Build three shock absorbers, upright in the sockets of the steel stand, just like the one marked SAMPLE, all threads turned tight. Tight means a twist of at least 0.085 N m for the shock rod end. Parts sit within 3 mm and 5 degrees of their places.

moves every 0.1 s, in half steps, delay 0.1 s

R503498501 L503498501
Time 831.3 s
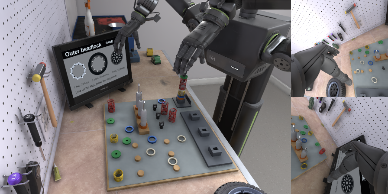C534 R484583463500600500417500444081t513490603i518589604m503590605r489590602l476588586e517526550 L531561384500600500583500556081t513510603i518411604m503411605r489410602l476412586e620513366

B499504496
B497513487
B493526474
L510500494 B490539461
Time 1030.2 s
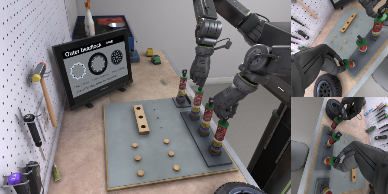C534 R555601424515596525451529418008t512524605i513553606m506536554r492533549l482533544e565524502 L563601377527596493592472473008t513475604i513447605m506463555r492467549l482466544e609531310

R498498505499650503500 L504500505501650502500m500499498r500499499l500499499
R500498506499650503500e531434423 L506500504501650502500
R500498506499650503500 L506500504501650502500
R501498508501650502500e527452411 L508498503501650502500e465534505
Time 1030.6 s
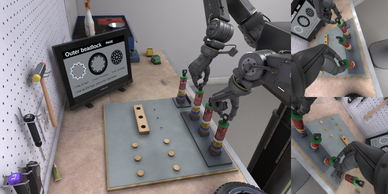C534 R555601424527596505406528482008t513524604i513553606m506537553r492534548l482534544e571512491 L564601377512596475542472414009t513475604i513447605m506462553r492466548l482466543e608539307

R501500508501650502500e522462411 L508500503501650502500r500499499l500499499e458522515
R503500507501642502500e512478424 L507500501501642502500
R504498505501602502500e501494450 L507500501500604500500
R503498503500558500500 L505498502500558500500
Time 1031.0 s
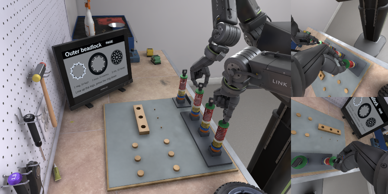C534 R554601424522596485420527554008t513525604i513553606m506537553r492534548l482534544e573508479 L564601377491596475469473409009t513475604i513447605m506462553r492465547l481465542e601543309

L503498501500522500500r499499499
hold
hold
hold
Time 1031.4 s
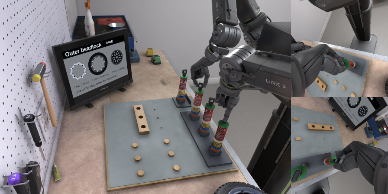C534 R555601424521596483426527562008t513525604i513553606m506537553r492534548l482534544e573508478 L564601377488596476460473412009t513475604i513447605m506462553r491464547l481465542e600543310

R503498501500498500500t502510497i501490497r500501500 Lt500491498i501508498
Rt499500500i500499500r500500499 Lt501500500i500501500
Rt500499500i500501500r500499500 Lt500501500i500499500
R503498501500494500500t500499500i500502500r500499500 L502500504500494500500t500501500i500499500
R503498501500476500500t500499500i500502500 L502500504500474500500t500502500i500498500
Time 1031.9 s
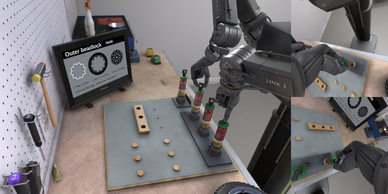C534 R555600424521596484425527560012t512522605i513555606m506537553r492534548l482534544e573508478 L564601377489596476462473412012t513477605i513445605m506462553r491464547l481465542e600543310

R502498499500450500500t500498500i500502500 L499500503500448500500t500502500i500498500e517490493
R500498500499412498500t500496500i500504500m500499503r500500502l500500501 L498500501500412500500t500502500i500498500
R501498497499382498500t500497500m500500505r500501504l500499504e483526565 L498498501500384500500e539474489
R501500497499362498500m499500506r500500504 L496498502500364500500
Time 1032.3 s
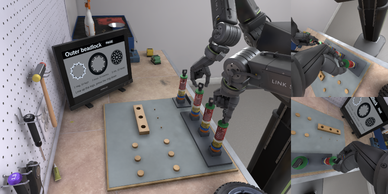C534 R555600424527596493408528526016t512520605i513559606m506537555r492534549l482534545e571510484 L564601377499596473499473404015t513479605i513443605m506462553r491464547l481465542e604541308

R503500497498354501500m499500505e478544580 L496498502502354499500
R503500497498352501500m500500504r500500502 L496498502502352499500
R504500498498352501500i499499499m500500502l500500501 L497498499502350499500t500501500m500500501r500500501l500500501
R506498498500352500500m500500502r500500502l500500501e471568566 L499498498502350499500m500501504r501502503l500500502e500466517
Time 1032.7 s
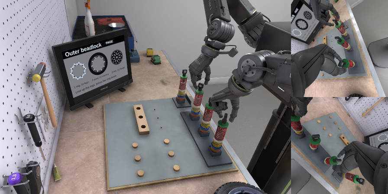C534 R555600424522596518424529442017t512519605i513559605m505537561r492534553l482533548e567518497 L563601377522596483576472441015t513480605i513442605m506462553r491464547l481464543e610535308

R506498498500350500500l500500501 L498498496502350499500i500499500m500502506r500502505l500501503
R506498498498350501500r500500502l500500501 L498498496500350500500m500501506r500501503l501502504
R506500500497350499500m500500501l501500502e463578526 L500498496500350500500m500500505r500500502e469448551
R507500501497350499500 L503498497500350500500m500500504r500499503l501502503e467434567
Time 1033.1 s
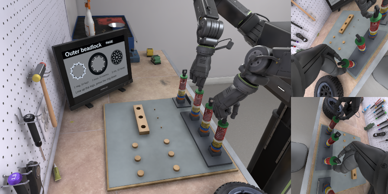C534 R555600424505596528483529406016t512519605i512559605m505537562r492534555l482533549e562530505 L563601377528596503596472507015t513480605i513442605m506463559r491466551l482466547e607528313

R508500503499350498500 L505498496500350500500m500500502l500501503
R508500503500350500500 L505498496500350500500m500500502r500499503l500501502e466438581
R508500503499358498500 L505498496498358501500r500500502e469448577
R505498502497396499500 L506498498498396501500l501500501
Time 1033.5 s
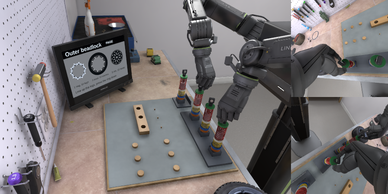C534 R555600424481596521565528429016t512519605i512559605m505536562r492534555l483533550e556540502 L563601377515596524551472581016t513480605i513441605m506463562r492465555l482468549e602518325

L504498498498442501500
R503498501500478500500 Lr500501501
hold
hold
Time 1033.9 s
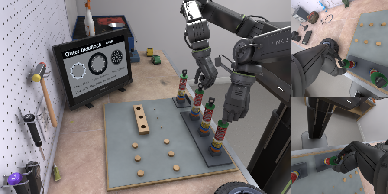C534 R555600424478596517576528441016t512519605i512559605m505536562r492534555l483533550e554543500 L563601377510596526538472588016t513480605i513441605m506463563r492466556l482468550e601516329

hold
hold
R503500501
L502500504
hold
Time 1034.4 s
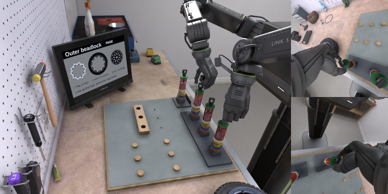C534 R555600424478596518576528441016t512519605i512559605m505536562r492534555l483533550e554543500 L563601377510596526538472588016t513480605i513441605m506463563r492466556l482467550e601516329

hold
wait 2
Rt500506500i500496500 Lt500495500i500504500
R502500499 L504498500
Rt500506500i500496500 Lt500495500i500505500
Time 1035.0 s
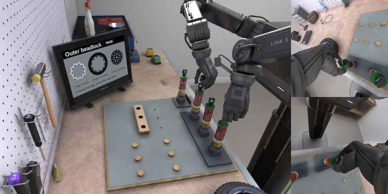C534 R555600424478596518576528441013t512521605i512558605m505536562r492534555l483533550e554543500 L563601377510596526538472588013t513478605i513443605m506463563r492466556l482467550e601516329

R500500500500502500500t500505500i500495500 L504498500500502500500t500495500i500505500
R500498500t501504499i501497499 Lt500497499i500504499
R500498500500506500500t501510497i502490497m500500498r499500499l500500498 L502500499500506500500t500490497i501510497m500500498r500500498l500499499
R502498499500524500500t502516494i503485495m500500497r500500497 L500500500500524500500t501483494i502516494m500500497l500500498
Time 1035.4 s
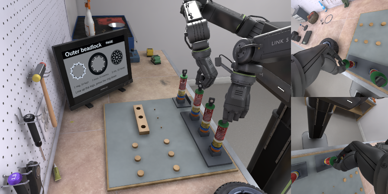C534 R555600424479596518575528440009t512525605i513556605m505537562r492534555l483533550e554543500 L564601377511596526538472588010t513476605i513445606m506463563r492466556l482467550e601516329

R502500499499550503500t502517494i503483494e512484514 L498500501500550500500t502482494i503517494r500500497
R499498498501588502500t502517494i502483494m500500497l501500498 L499498503500588500500t501482494i503517494m500500497l501500498e519520462
R497498499501618502500m500500497r500500498 L500498504501618502500i503517494r500500498l501500498
R497498499498638501500r500500498l501500498e534444521 L500498506501638502500m500500497r500500498e533540437
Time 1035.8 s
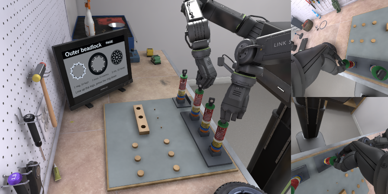C534 R555600424487596526545529416007t512526604i513555605m505537558r492534552l483533547e557539503 L563601377520596519570472566008t513475604i513446605m506463559r492466552l483467547e603519324

R497498499498646501500m500500497r499500498l500500498 L500498506501646502500r500500498l500500498e531562427
R498498501498648501500 L502498506501648502500
R496498502498648501500m500500498r500500498l500500498 L502498506501648502500m500500497r500500498l500500498
R497498503501648502500m500500498r500501498e538418461 L504498505501648502500
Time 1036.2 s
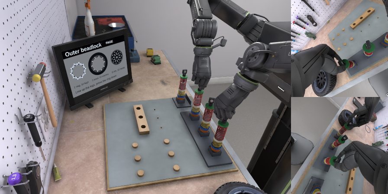C534 R555601424509596527469528409007t512526604i513554605m505537555r492534550l482533545e563528504 L563601377528596499596472493008t513475604i513446605m506463556r492467550l482467545e608529312

R497498503501650502500 L504498505499650503500
R498498505501650502500e534424430 L507498506501650502500m500499498r500499498l500499499
R499498507499650503500m500501499r500501499l500501499 L506498504501650502500
R499498507499650503500e527444418 L506498504501650502500
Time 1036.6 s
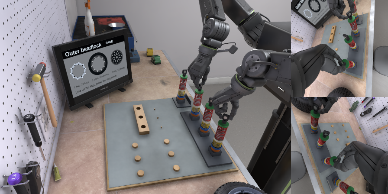C534 R555601424525596515416529454007t512526604i513554605m505537554r492535549l482533544e569515494 L564601377520596480566472431008t513475604i513446605m506463553r492466549l482467544e609537307

R501498508499650503500 L506500504501650502500
R503498507501650502500e521462414 L508500503501650502500e457524515
R505498507501642502500r499501499l500501499e519472419 L507500501501642502500
R504498505501604502500 L507498501501604502500
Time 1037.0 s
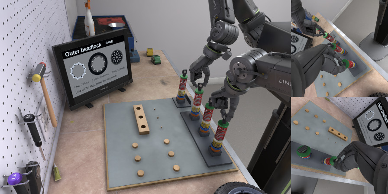C534 R554601424526596491409528532007t512526604i513554605m505538553r492535548l482534543e573508481 L564601377498596473493473404008t513475604i513446605m506462553r492466548l482466544e603542308

hold
L503498501500522500500
hold
hold
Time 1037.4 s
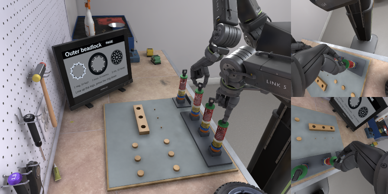C534 R554600424521596483426527561007t512526604i513554605m505538553r491536547l482535543e574507477 L564601377488596476460473412008t513474604i513446605m506462553r492466548l482466544e600543310

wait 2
Rt502513496i502487496 Lt500487496i502513496r500499499l500499499
Rt501504499i501496499 Lt500495499i501505499r500499500l500499500
Rt500499500i500501500 Lt500501500i500499500r500501500l500500501
R503500503500496500500t500499500i500501500 L503496503500494500500t500501500i500499500r500501500l500501501
R501500502500476500500t500498500i500501500 L502498504500474500500t500502500i500498500l500501500
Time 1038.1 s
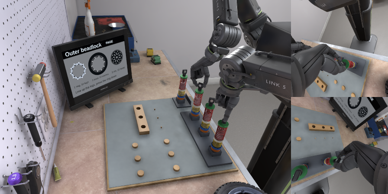C534 R554600424521596483425527561010t512525604i513556605m505538553r491536547l482535543e574507477 L564601377488596476460473412010t513476605i513445605m506462553r492466548l482466544e600543310

R500500500499450498500t500498500i500502500 L499498503500448500500t500502500i500498500e517488493
R499500498499412498500t500498500 L499498503500412500500t500503500i500497500
R501498497499382498500e483524565 L497498503500384500500i500498500
R503498497500362500500i500499500 L496498502500364500500t500502500m500501503r500500503l500500501e541468490
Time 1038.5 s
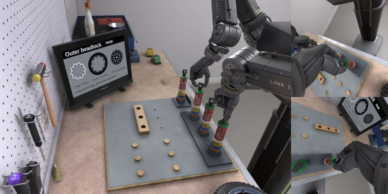C534 R554601424526596491411528535013t512523604i513558605m505538553r491536547l482535543e572509483 L564601377497596473490473404014t513479605i513442605m506462553r492466548l482466544e604541308

R503498497498354501500 L496498502502354499500m500500505l501501504
R504500498498352501500 L497496499502350499500t500501500r499499505
R504500498498350501500t500498500i500501500m500499503r500500501l500499502e471564578 L497498499502350499500m499500505r500500504
R504500498500350500500m500500505r500498505l500498504 L497498499502350499500m499501504r500500503e501464519
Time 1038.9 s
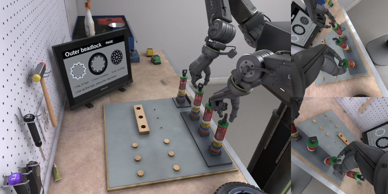C534 R555600424525596513413528459013t512522604i513557605m505538553r491536547l482535543e568517497 L564601377518596479562473427016t513480605i513441605m506462557r492466552l482467547e610535308

R506498498500350500500t500498500m500500505r500499504l500499503 L499498498502350499500r500501502l500500501
R506498500500352500500i500501500m500500505l501498503 L500498496502350499500m500500503r500500502l500500502
R506500500497352499500m500499504r501498503l501500504 L500498496500350500500m500500502e470450549
R507500501497350499500r501498503 L500498496500350500500e467436567
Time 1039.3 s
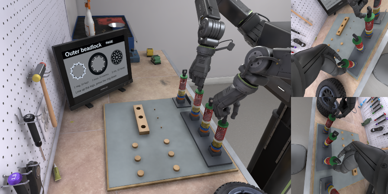C534 R555600424508596528473529408015t512520604i513559605m505537559r491535551l482533547e562530504 L564601377528596500596472497016t513480605i513441605m505463562r492466555l482467549e607529313

R508500503497350499500m500500502 L503498497500350500500l500500501
R508498503499350498500l500500501e463560478 L505498496500350500500e466438581
R508500503499358498500r500501501 L507498497499358498500e472438585
R505498502499396498500 L506498498497396499500e480450568
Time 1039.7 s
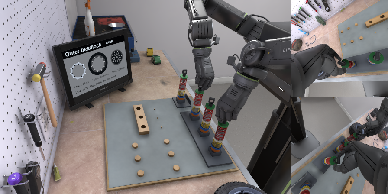C534 R555600424483596523558528424015t512520604i513559605m506537562r492533554l482533550e556540502 L564601377517596523558471576016t513480605i513441605m505464562r492466555l482467550e602518325

L504498498498442501500
R503498501500478500500r499500501
hold
hold
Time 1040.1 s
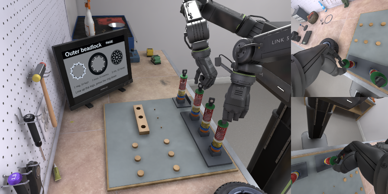C534 R555600424479596518576528441015t512520604i513559605m506537562r491533555l482533550e554542500 L563601377510596526537472588016t513480605i513441605m505464562r492466555l482467550e601515330

R502500499
Rt500505500i500496500 Lt500495500i500505500
Ri500491500
Rt500505500i500496500 L503498501500502500500t500495500i500505500
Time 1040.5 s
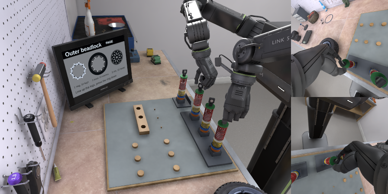C534 R555601424479596518576528441013t512522604i513557605m506537562r491533555l482533550e554542500 L563601377510596526538472588013t513478605i513443606m505464562r492466555l482467550e601515330

Rt500504500i500498500 Lt500495500i500504500
R502498499498502501500t501506498i501495498 Lt500496499i500506499
Rt501512496i502487496m500500498r500500498l500500498 L502500499500502500500t501490497i502512496m500500498r500500498l500499498
R502500499500514500500t502517494i503482494m500500497l501500498 L500500500500514500500t501483494i503518493m500500497l501500498
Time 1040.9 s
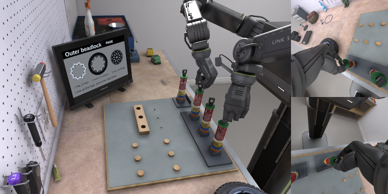C534 R555601424479596518575528440008t512525604i513555605m506537562r491533555l482533550e554542500 L564600377511596526538472588009t513476605i513446606m505464562r492466555l482467550e601515330

R502500499500536500500r500500497 L501500502500536500500t501482494i503518493r500500497
R502498499501570502500m500500497l501501498e516478517 L501498502500570500500t501481494m500500497l501500498
R499498498501604502500r500500498 L500498504501604502500r500500498e524526452
R497498499501628502500m500500497r500500498l500500498 L500498504501628502500i503517494m500500497r500500498l500500498
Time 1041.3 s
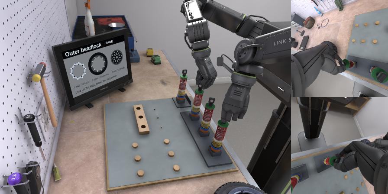C534 R555601424485596524553528420008t512525604i513554605m506537558r491533552l482534547e556539502 L563601377519596521564472572008t513475605i513447605m505463558r492466552l483467547e603517325

R496498500498642501500e538438515 L500498506501642502500r500500498l500500498e529564422
R496498500498648501500t502517494m500500497r500500498l500500498 L500498506499648503500
R496498502498650501500 L502500506499648503500m500500498r500500498l500500498
R499498503500650500500m500500498r500501498l500501498e540416466 L502500506499648503500
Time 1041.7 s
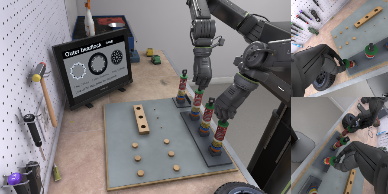C534 R554601424503596528488529405008t512525604i513554605m506537555r492533550l482533545e563529504 L563601377528596504595472513008t513475605i513447605m505463556r492466550l482467545e608527314

R500498504500648500500 L504500505501648502500
R498498505501648502500 L504498505501650502500m500500498r499499498l500499499
R498498505499650503500m500501499r500501499l500501499e533432426 L506498504501650502500
R498498505499650503500 L506498504501650502500
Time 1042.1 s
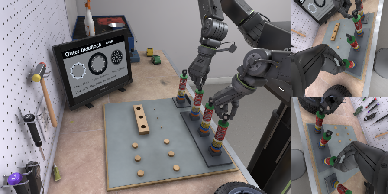C534 R555601424523596517422529445008t512525604i513554605m506537554r492534549l482534544e568516496 L564601377521596483573472438008t513475605i513447605m505463554r492466548l482467544e609536307

R500498506499650503500e529446413 L508500503501650502500m500499499r500499499l500499499e470538499
R503498507501650502500 L508500503501650502500
R503498507501650502500r500501499 L507500501501650502500e454516521
R505498507501626502500 L507500501501626502500
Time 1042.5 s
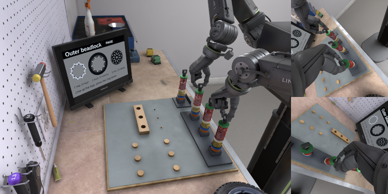C534 R554601424526596491409528532008t512525604i513554605m506538553r492535548l481535543e573508482 L564601377498596473493473404008t513475605i513447605m505462553r492465547l482465543e604542308

R504498505501580502500e500498463 L504498500500580500500
L503498503500538500500
hold
hold
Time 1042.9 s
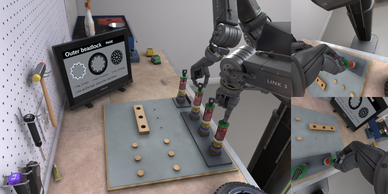C534 R554601424521596483425527561008t512526604i513554605m506538553r492536547l481535543e573508477 L564601377489596476461473412008t513475605i513447605m505462553r492465547l482465543e600542310

hold
Rt502512496i501487496 Lt501486496i501513496r500499500
R501500502t501504499i501496499 L502500499t500495499i500505499
Rt500499500i500501500 Lt500501500i500499500r500501500
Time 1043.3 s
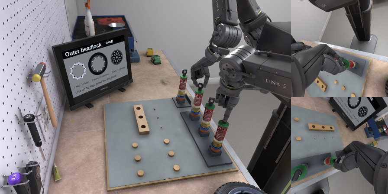C534 R555601424521596483426527561008t512525604i513554605m506538553r492536547l481535543e573508477 L564601377489596476460473412008t513475605i513446605m505462553r492464547l482465543e600542310

R501500502499494498500t500499500 L503500501500494500500t500501500i501499500r500501500
R503500501499476498500t500499500i500502500 L501500502500474500500t501502500i501498500
R502500499499450498500t500498500i500502500 L499500503500448500500t500502500i500498500e517490493
R501500497500412500500t500498500i500503500 L499500503500412500500t500504500i500496500
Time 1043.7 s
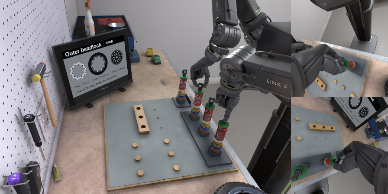C534 R554601424523596485422527556012t512523604i513556605m506538553r492536547l481535543e572509479 L564601377490596475467473410012t513477605i513444606m505462553r492465547l482465543e602542309

R501498497500382500500e484524562 L499498503500382500500i500497500
R501498497500362500500t500498500i500501500m500499502r500500501l500500501 L496498502500362500500
R503498497500354500500m500499504r500498502l500500502e479542582 L496498502500354500500i500501500m500501503r500500503l500501501e537458500
R503500497498352501500m500500505r500497503l500500503 L496498502502352499500i499501500m500500505r500501503l500501504
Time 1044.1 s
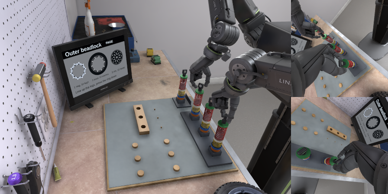C534 R555601424528596502404528498014t512521604i513559605m506537554r492535548l481535543e569513490 L564601377508596474528472408017t513481605i513441606m505462553r492465547l482465543e608538308

R504500498497352499500m500500505r500499504l501498504 L497498499502352499500i499500500m500500505r500501506e515466509
R504500498497352499500m500500505l500499502 L497498499502352499500m500500505
R506498498500350500500i500501500r500500502l500500501 L498498496502350499500m500500502l501502503
R506500500500350500500r500500502l500500501e466576540 L498498496500350500500m500500502r500500502l501501503e480452541
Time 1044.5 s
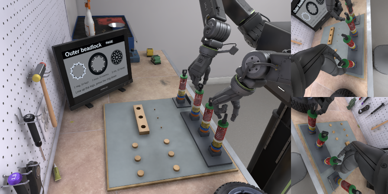C534 R555601424516596524446529421015t512520604i513559605m506537561r492534552l481534547e565524502 L564601377527596491590472467017t513481605i512441606m505463559r492466553l482467547e609532310

R507500501500350500500m499500501 L500498496500350500500m500500502r500500502
R507500501497350499500r500500502l500500502 L503498497500350500500e469438567
R507498501497350499500m500500501r500500502l500500501 L505498496500350500500m500500502l500500501e465436574
R508498503497350499500 L505498496500350500500
